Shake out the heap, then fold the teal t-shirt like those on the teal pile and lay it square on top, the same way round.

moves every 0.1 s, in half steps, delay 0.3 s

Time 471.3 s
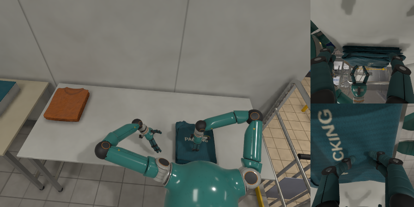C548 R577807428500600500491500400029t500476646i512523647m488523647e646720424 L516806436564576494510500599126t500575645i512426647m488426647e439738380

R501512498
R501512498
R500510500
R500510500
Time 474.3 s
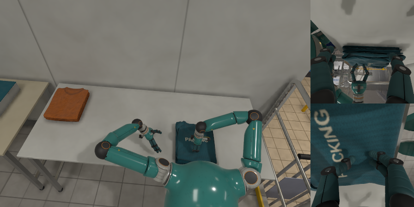C548 R578808428500600500491500400031t500476645i512523647m488523647e646721425 L516806436564576494510500599126t500575645i512426647m488426647e439738380

R503474500
R502480501
R500488500
hold
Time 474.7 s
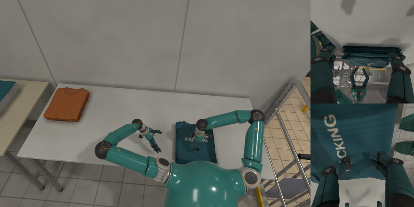C548 R578800428500600500491500400031t500475645i512523647m488523646e648717422 L516806436564576494510500599126t500575645i512426647m488426647e439738380

hold
R503498500t500499500i500501500m500501500
R513490499500500503500t500490500i500510500m500510500
R526480499500500507500t500482500i500518500m500518500
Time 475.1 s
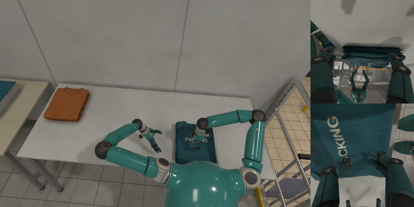C548 R578799428500600500491500400031t500475645i512523647m488523646e649717422 L516806436564576494510500599126t500575645i512426647m488426647e439738380

R541470498500500510500t500476500i500524500m500524500
R551464495501502513500t500473500i500527500m500527500
R555464496501500513500t500474500i500528500m500526500e582496456
R557468497501500513500t500475500i500524500m500526500
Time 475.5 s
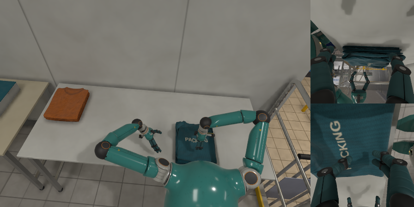C548 R584795428496600501491500400062t500460646i512539647m488539647e657716418 L516806436564576494510500599126t500575645i512426647m488426647e439738380

R554472497501500513500t500485501
R557476497501500513500t500492500i500510499m500510499
R557480497501500513500t500495499
R557484497499500512500t500497499
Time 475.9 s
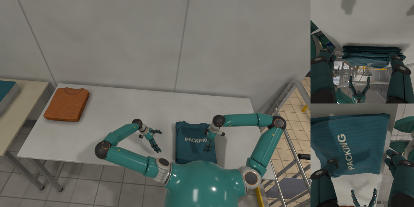C548 R596787427485599502490500400124t500429646i512569647m488571647e676717408 L516806436564576494510500599126t500575645i512426647m488426647e439738380

R557492497499500512500m500501500
R557496500501500513500
R558500498500500510500
R558502498500500510500
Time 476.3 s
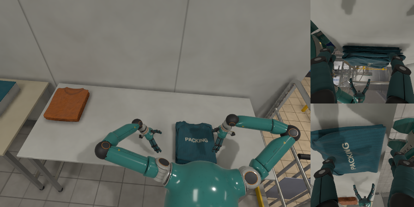C548 R607784426477597502490500400126t500425646i512574646m488573646e688721399 L516806436564576494510500599126t500575645i512426647m488426647e439738380

R558502498500500510500
R560504499501500508500
R560506499501500508500
R560510499500500510500
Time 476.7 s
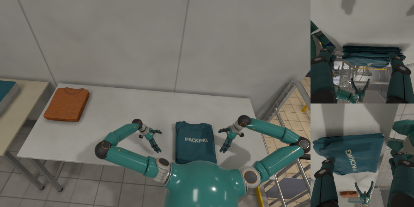C548 R621784426468595503490500400126t500425645i512574646m488574647e702730382 L516806436564576494510500599126t500575645i512426647m488426647e439738380

R562514500500500510500
R563516499500500507500
R551516498501500506500
R537514500501500506500
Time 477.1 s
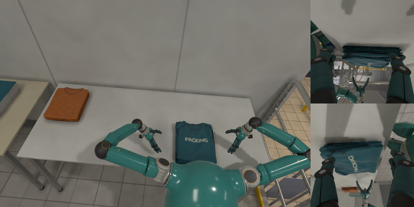C548 R633785426462592504490500400126t500425645i512574646m488574647e707735372 L516806436564576494510500599126t500575645i512426647m488426647e439738380

R519508501
hold
R500500500
hold
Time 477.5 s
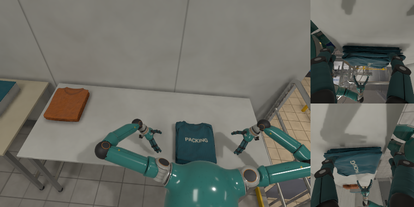C548 R643789426458590504490500400126t500425645i512574646m488574647e709739362 L516806436564576494510500599126t500575645i512426647m488426647e439738380

R501498498 L500498500
R499492494500500497500 L499486494502500504500
R499486487501500496500 L498472489503500510500
R500478480502500494500 L496458482504500515500
R500472476503500492500 L495448479505498516500
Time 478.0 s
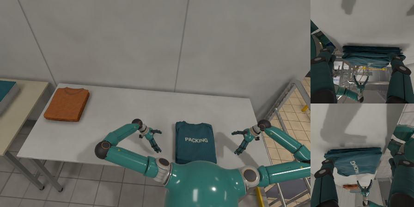C548 R644788425458591504490500400126t500425645i512574646m488574647e709739361 L516806435564577494510500599126t500575645i512426647m488426647e439738380

R500470476503500492500 L496444478504498518500
R502470474503500492500 L496444478504500518500
R500470473503500492500 L495444479504500518500
R500470473503500492500 L496444478504500518500
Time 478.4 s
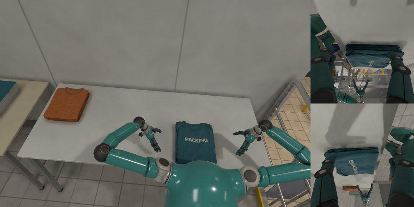C548 R644782420463593506490503401126t500425645i512574646m488574647e710739358 L515794431553585498509497600126t500575645i512426647m488426647e440734373

R500470476503500492500 L496444478504500518500
R500470476501500491500 L496444478504498518500
R500470473500500493500 L496444478505498516500
R499470474502500494500 L496448478505500516500
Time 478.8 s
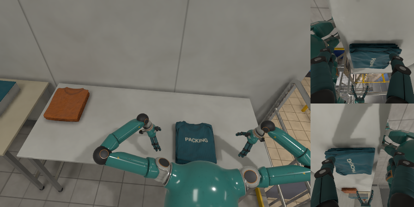C548 R644776414469595509490506401126t500425645i512574646m488574647e710739355 L513782426541591501509494599126t500575645i512426647m488426647e440732370

R500476480502500494500 L497456483504500515500
R501482486501500496500 L498468489502500511500
R500490493 L499482494
hold
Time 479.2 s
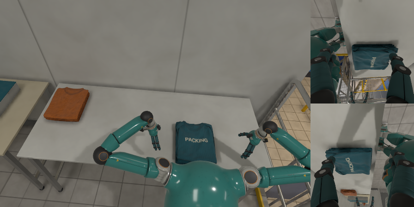C548 R644770409474596511490508401126t500425645i512574646m488574647e710739354 L512771421529596506509491599126t500575645i512426647m488426647e440732371

R500500500500500500500
hold
hold
hold
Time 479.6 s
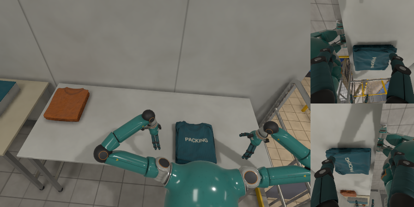C548 R644768408475596511490509401126t500425645i512574646m488574647e710739354 L512768421527596506509491599126t500575645i512426647m488426647e440733373

hold
hold
hold
hold
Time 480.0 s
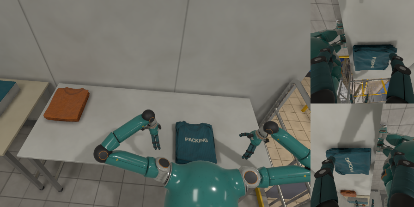C548 R644768408475596511490509401126t500425645i512574646m488574647e710739354 L512768421527596506509491599126t500575645i512426647m488426647e440733373

hold
hold
hold
hold
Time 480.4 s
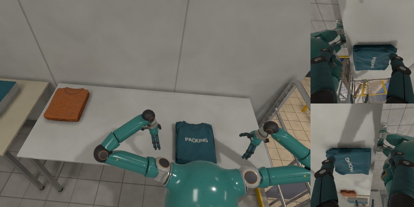C548 R644768408475596511490509401126t500425645i512574646m488574647e710739354 L512768421527596506509491599126t500575645i512426647m488426647e440733373

done
